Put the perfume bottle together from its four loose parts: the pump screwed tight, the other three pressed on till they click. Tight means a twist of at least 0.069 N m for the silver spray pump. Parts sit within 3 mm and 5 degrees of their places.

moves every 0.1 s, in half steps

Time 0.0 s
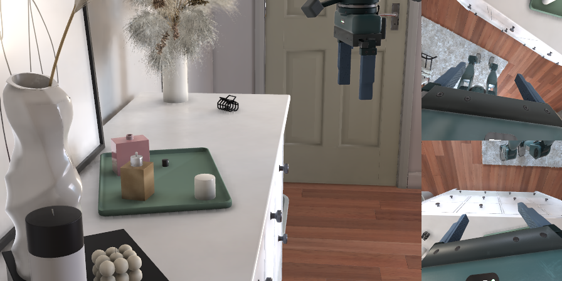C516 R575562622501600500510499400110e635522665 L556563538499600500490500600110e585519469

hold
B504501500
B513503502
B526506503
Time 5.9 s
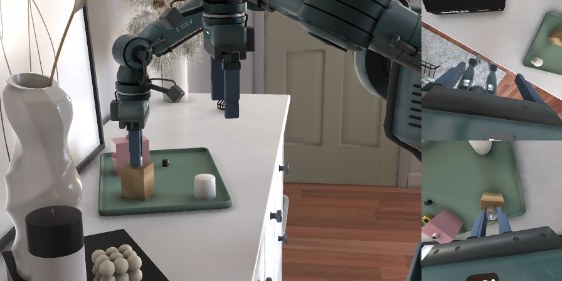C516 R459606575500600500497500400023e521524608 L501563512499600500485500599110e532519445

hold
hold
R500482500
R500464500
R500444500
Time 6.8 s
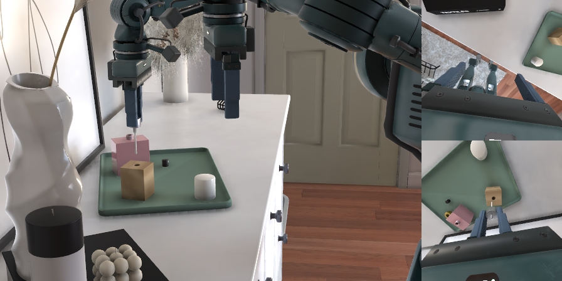C516 R458586578500600500477500403023e525518609 L501563512499600500485500599110e532519445

R489480570500562500500e512500519
R485496593500574500500e511506521
R484500605500582500500e509512522
R482500606500582500500
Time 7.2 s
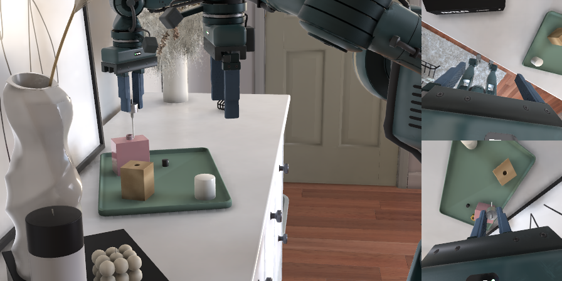C516 R455585598500600500427500431023e527519614 L501563512499600500485500599110e533519445

R484500596501576502500
R489502572503556501500
R493502544502536499500
R496500521500518500500
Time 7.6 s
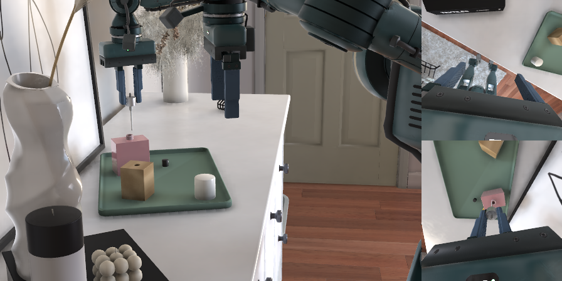C516 R453585612501600500407501464023e527522615 L501563512499600500485500599110e533519445

hold
hold
hold
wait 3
R493514503
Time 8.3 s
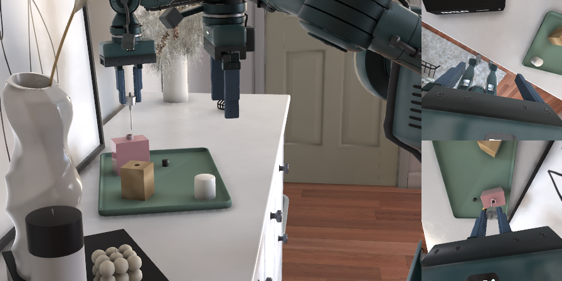C516 R453585612500600500407500464023e527522615 L501563512499600500485500599110e533519445

R489530505
R493548503
R498558501
R500558500
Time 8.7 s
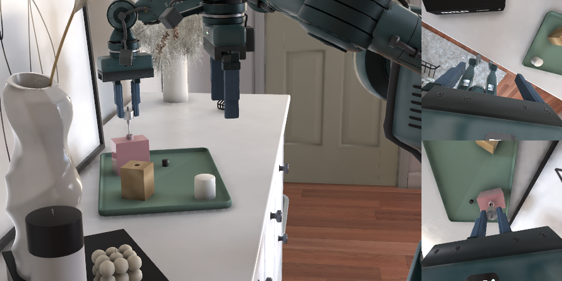C516 R451594613501600500407501464023e525526615 L501563512499600500485500599110e533519445

R500550500
R500538500
R500526500
R500514500
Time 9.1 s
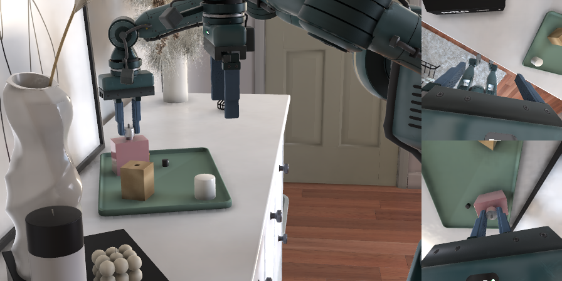C516 R451602613500600500407500464023e523529615 L501563512499600500485500599110e532519445

hold
hold
R500512500500548500500
R498512501500596500500
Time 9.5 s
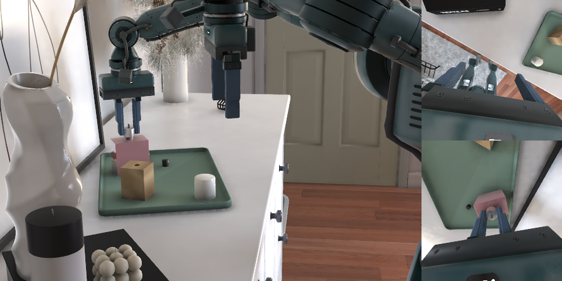C516 R451602613500600500402500478023e523529615 L501563512499600500485500599110e532519445

R498512501500614500500
R496512500501616502500
R496512502501616502500
R496512502501616502500
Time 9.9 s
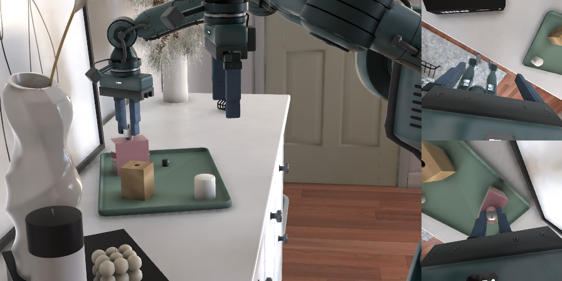C516 R451602613501600500420501560023e522527612 L501563512499600500485500599110e533519445

R494512502501614502500
R494512502502614504500e498496494
R495512504502616504500e502502504
R495512504500618504500e502500504
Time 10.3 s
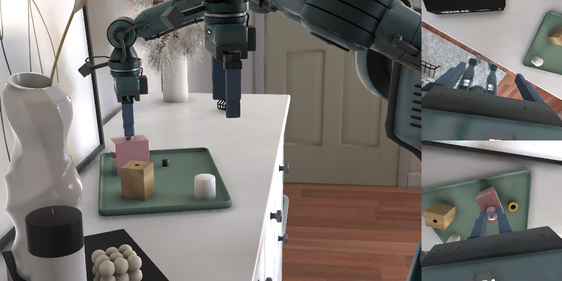C516 R451603613501600499494501600023e522526610 L501563512499600500485500599110e533519445

R493512505501616502500e502502499
R496512506501616502500e498502501
R496512506501616502500e501502502
R496512506501616502500e502504506
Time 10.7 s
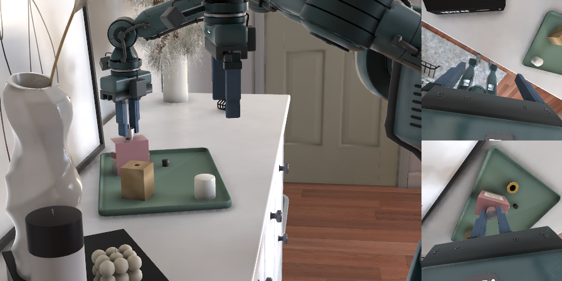C516 R451603613500600499573500569023e522525610 L501563512499600500485500599110e532519445

R499512507501616502500e502502504
R499512507502616504500e502500504
R499508507501616502500e503498501
R501506506501610502500e502500504
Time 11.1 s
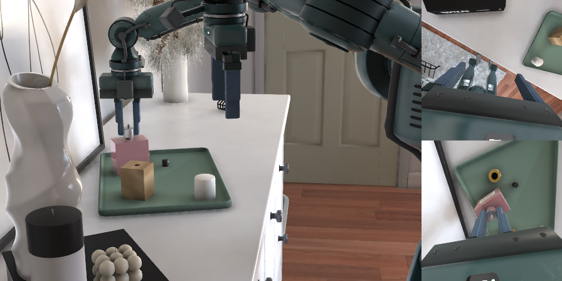C516 R451603613499600499599500489023e522525611 L501563512499600500485500599110e533519445

R502504504501568502500
R502504504500524500500
R502504504
hold
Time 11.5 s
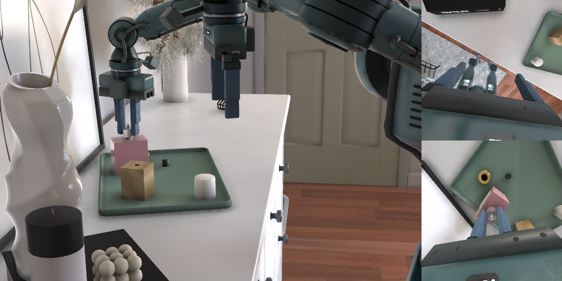C516 R450603613499600500592500460023e522525611 L501563512499600500485500599110e533519445

R500500500500500500500
hold
hold
hold
R501500502500500500514
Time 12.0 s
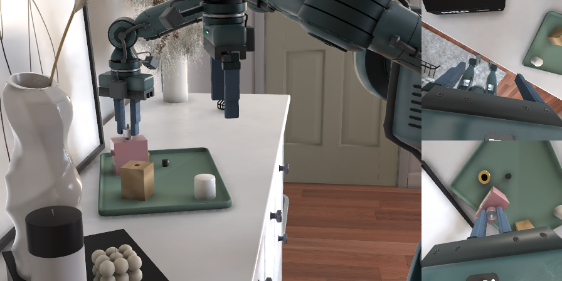C516 R450603613500600500592500460023e522525611 L501563512499600500485500599110e533519445

hold
hold
hold
R499500498500498500500
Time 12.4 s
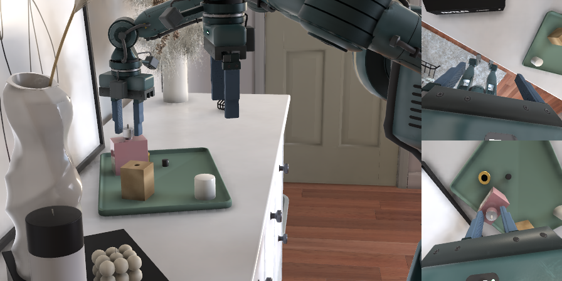C516 R451603614500600500592500460037e522525611 L501563512499600500485500599110e533519445

R500500500500468500500
R503500501502432499500
R502500499502412499500
R499498498499410498463
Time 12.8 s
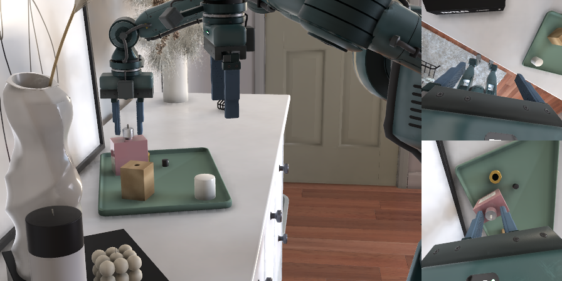C516 R451603613499600500599501511037e523526612 L501563512499600500485500599110e533519445

R499498498499440498500
R500500500500476500500
R500500500
hold
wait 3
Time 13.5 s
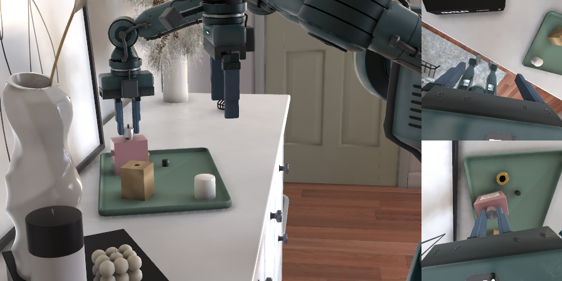C516 R451602613500600499596501529023e523527613 L501563512499600500485500599110e533519445

R500508500500538500500
R500512500501578502500
R503510501501590502500
R503508501498586501500e500496496
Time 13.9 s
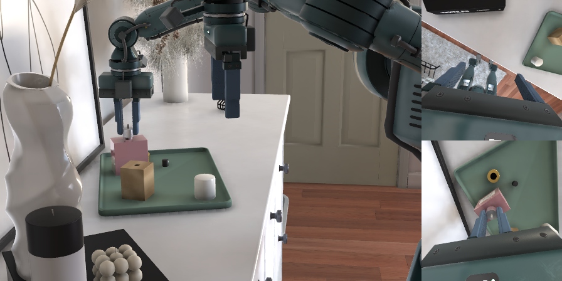C516 R450602613499600500599501484023e522525611 L501563512499600500485500599110e533519445

R503506501500554500500
R503506501500520500500
hold
hold
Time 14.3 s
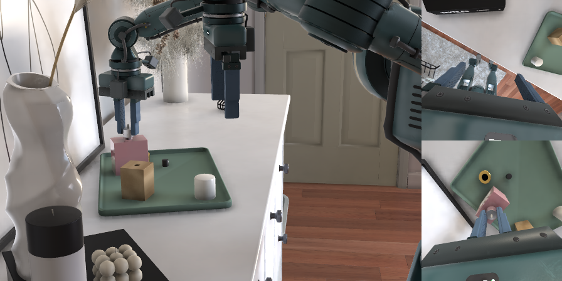C516 R450603613499600500592501461023e522525611 L501563512499600500485500599110e533519445

R500500500
hold
hold
hold
R500500500500500500514
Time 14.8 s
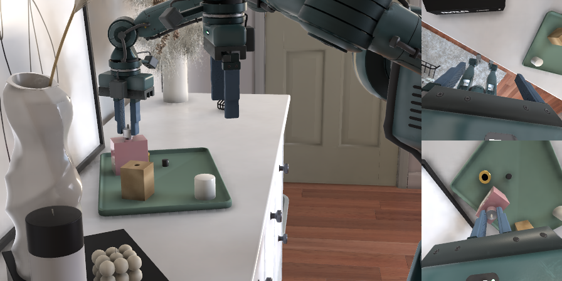C516 R450603613499600500592500461023e522525611 L501563512499600500485500599110e533519445

hold
hold
hold
R500500500500486500500
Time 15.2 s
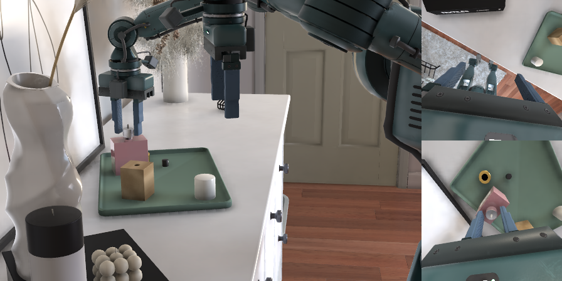C516 R450603613499600500593500462037e522525611 L501563512499600500485500599110e533519445

R500502500500450500500
R503504501499420498500
R502500499501410497500
R500498500502424499463
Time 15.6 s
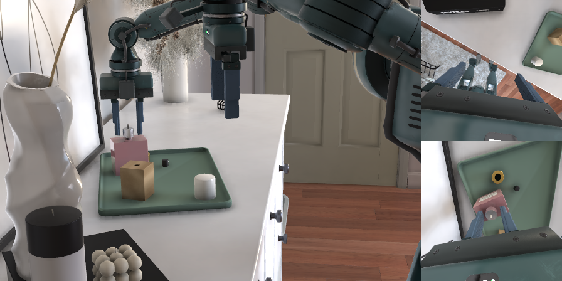C516 R451603613500600500598500519036e523526612 L501563512499600500485500599110e533519445

R500498500500458500500
R500500500
hold
hold
hold
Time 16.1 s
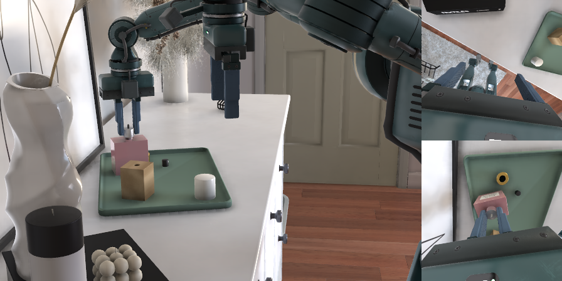C516 R451603613500600500596500530023e523527613 L501563512499600500485500599110e533519445

hold
hold
R500506500500538500500
R500512500501578502500
R501510502499590503500
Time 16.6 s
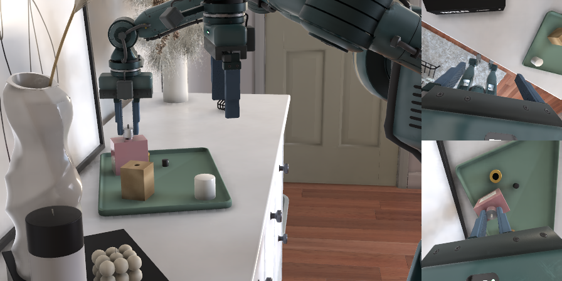C516 R451603613499600500600501493023e522526611 L501563512499600500485500599110e533519445

R501506502498586501500e500496496
R501506502500554500500
R503506501500520500500
hold
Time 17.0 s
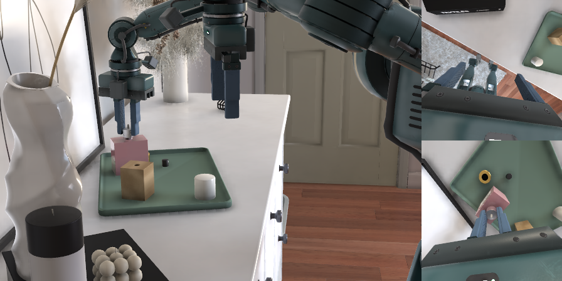C516 R450603613499600500592501462023e522525611 L501563512499600500485500599110e533519445

hold
R500500500
hold
hold
hold
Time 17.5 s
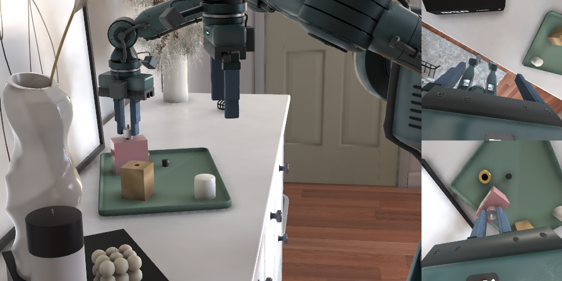C516 R450603613500600500592500461023e522525610 L501563512499600500485500599110e533519445

R500500500500500500514
hold
hold
hold
R500500500500498500500
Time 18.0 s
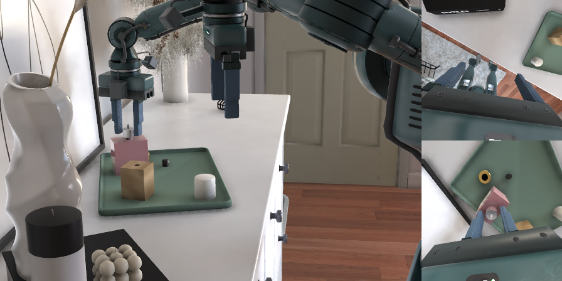C516 R450603613500600500592500461037e522525610 L501563512499600500485500599110e533519445

R500500500500468500500
R503502501500432500500
R503502501499414498500
R500498500501412497463
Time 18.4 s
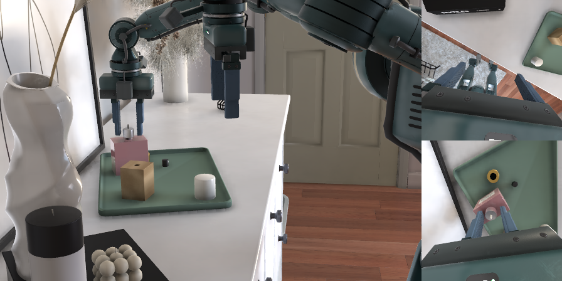C516 R451603613500600500600500503037e523526612 L501563512499600500485500599110e533519445

R498496501500440500500
R500498500500476500500
hold
hold
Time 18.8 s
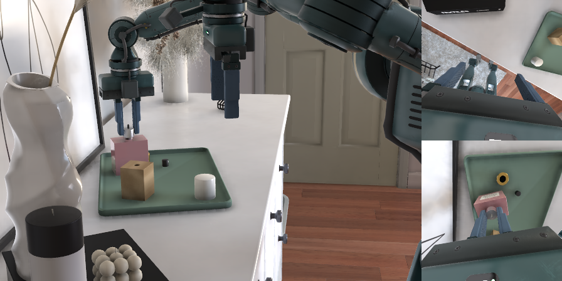C516 R451603613500600500595500530023e523527613 L501563512499600500485500599110e533519445

hold
R500508500500540500500
R500512500501578502500
R500510500501590502500
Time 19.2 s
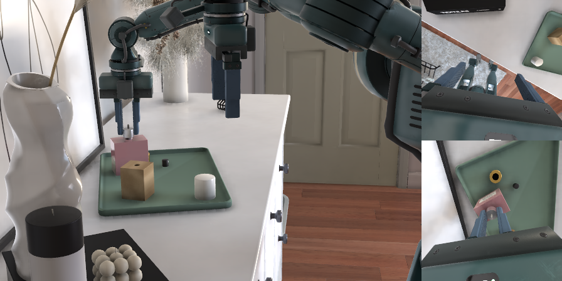C516 R451603613499600500600501493023e522526611 L501563512499600500485500599110e533519445

R500508500498584501500e500496496
R502506499498554501500
hold
R500506500500504500500
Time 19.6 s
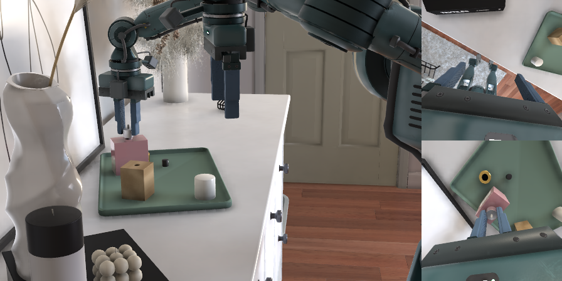C516 R451603613500600500593500462023e522525611 L501563512499600500485500599110e532519445

hold
hold
R500500500
hold
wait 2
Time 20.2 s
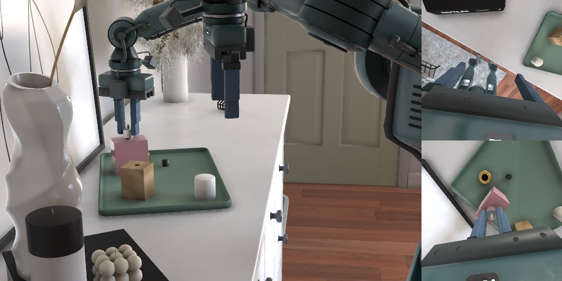C516 R451603613500600500592500462023e522525611 L501563512499600500485500599110e533519445

R500500500500500500514
hold
hold
hold
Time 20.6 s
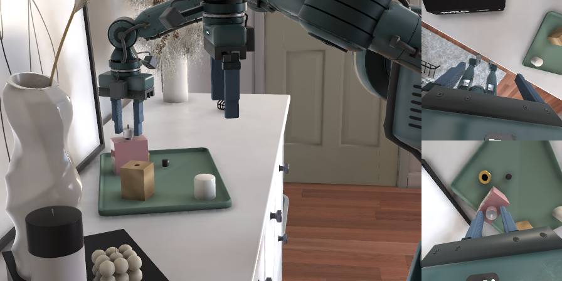C516 R451603613500600500592500462037e522525610 L501563512499600500485500599110e533519445

R498500501500498500500
R500502500500470500500
R502504499500432500500
R502502499500414500500
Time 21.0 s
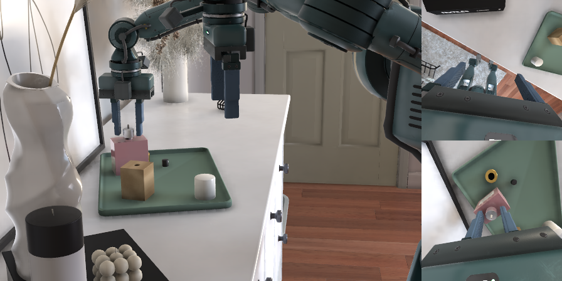C516 R451603613499600500600501495037e523525612 L501563512499600500485500599110e533519445

R500498500501414497463
R500498500499440498500
R500500500500476500500
hold
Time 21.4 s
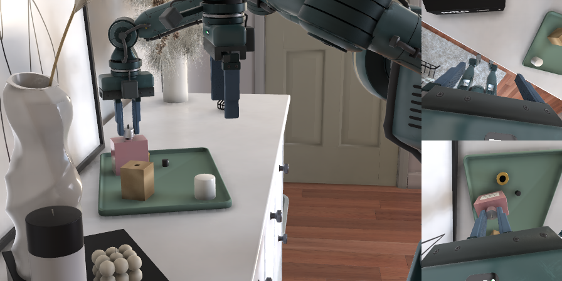C516 R451603613500600500595500530023e523527613 L501563512499600500485500599110e533519445

hold
hold
R500508500500540500500
R500512500501578502500
R500510500501590502500
